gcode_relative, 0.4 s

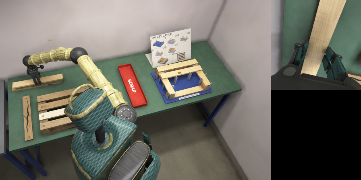R 972 -225 60, 0 -1 -100, -80 60 0, 54. Base. Camera -278 295 1568, 29 -51 -81, -81 -58 7

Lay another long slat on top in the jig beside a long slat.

G91 G1 X-30.2 Y-29.0 Z63.1 A0.0 B0.2 C11.2 S41.6
